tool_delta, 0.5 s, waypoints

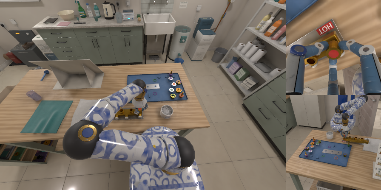R -22 649 345, 0 100 1, 56 1 -83, 25, tips 0 -20 145, 18 10 145, -19 9 146. Base. Head -4 54. Camera 1587, 0 81 59, 100 0 0

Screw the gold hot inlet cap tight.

R502501500500501593485t500508496i489494494m514495493 B500500500 E503498
